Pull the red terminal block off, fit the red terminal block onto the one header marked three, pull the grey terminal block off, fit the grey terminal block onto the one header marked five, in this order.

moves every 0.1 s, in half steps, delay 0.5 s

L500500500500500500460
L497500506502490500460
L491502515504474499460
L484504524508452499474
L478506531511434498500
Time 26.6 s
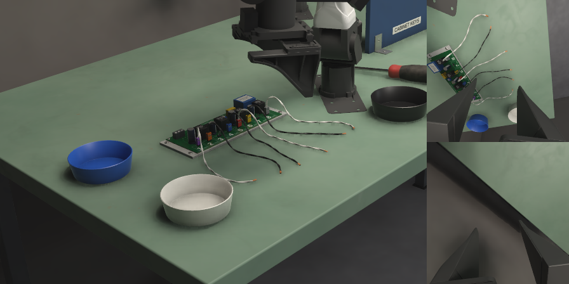C525 R491598696500600499503499400075 L532598502501600500503500400075

L473506536513418496500
L469506539513410494500
L464502540513404494500
L464500540513400494500
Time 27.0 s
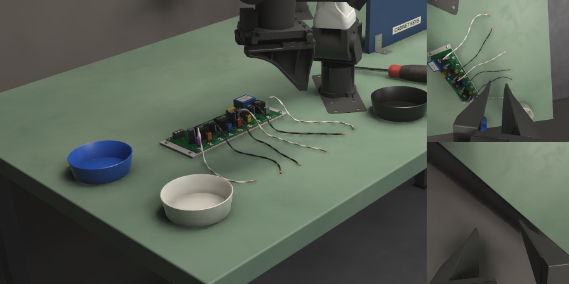C525 R491598696500600499503499400075 L531598503501600501510501400018

L463498538513398494500
L461498536515398495500
L459498535515400495500
L460500533515400495500
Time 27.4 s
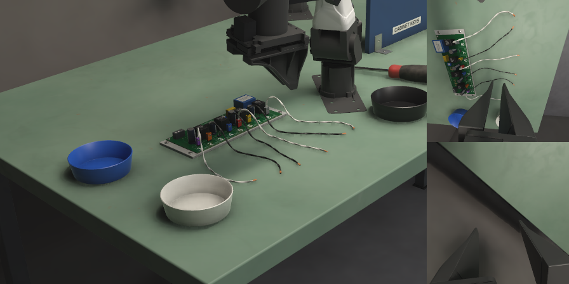C525 R491598696500600499503499400075 L527599507502600507544506410018

L458502531513400494500
L455506525511400496500
L452510520511400498500
L448512517510400500500
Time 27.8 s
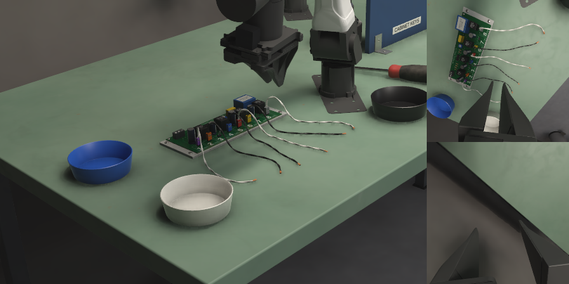C525 R491598696500600499503499400075 L522599511500599513579508439018

L447514515508400501500
L447518513510400502500
L447524511510400502500
L447530511510402502500
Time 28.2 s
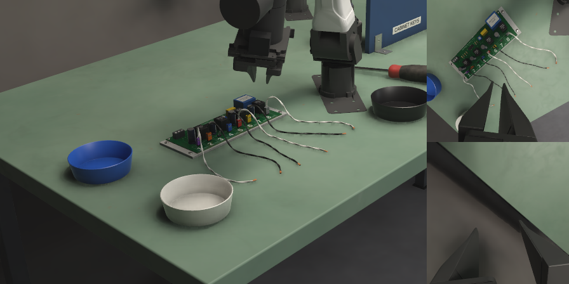C525 R491598696500600499503499400075 L518600515496598517597508478018

L453534512508410499500
L459536511508420499500
L468534509506434501500
L476530508506450501500
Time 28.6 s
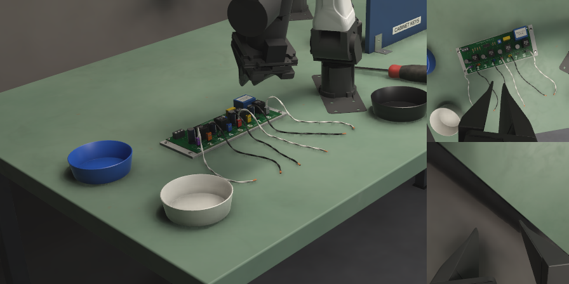C525 R491598696500600499503499400075 L513602518490598519598507517018

L481520505504466503500
L485514503502478502500
L489508502
L491504503500492502500
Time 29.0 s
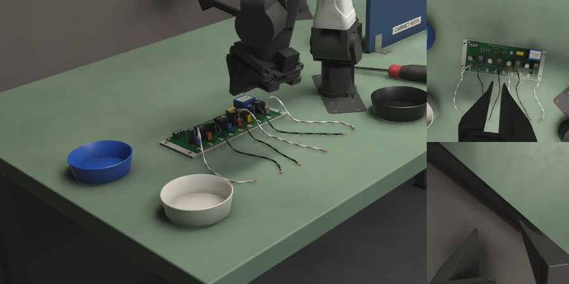C525 R491598696500600499503499400075 L508608522485597519583502556018

hold
hold
L496498499
hold
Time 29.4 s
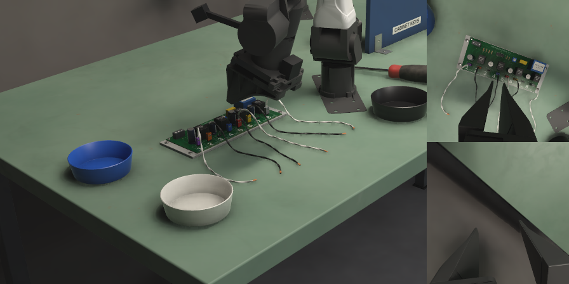C525 R491598696500600499503499400075 L507611524482597519574500567018

hold
L507502507498508498500
L519508520495522491500
L526514525492532488500
L528518525488536488500
L522526516487528492500
L509534504
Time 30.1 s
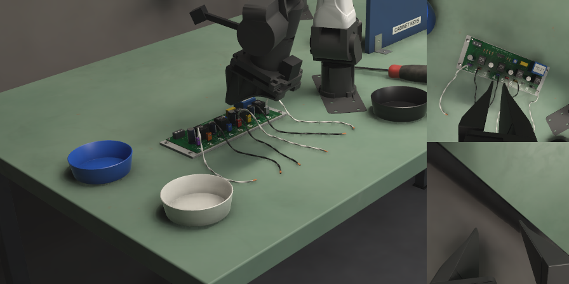C525 R491598696500600499503499400075 L507612524482597518573501568018

L501542494492508499500
L496544489494500501500
L495540491496498501500
L495534493
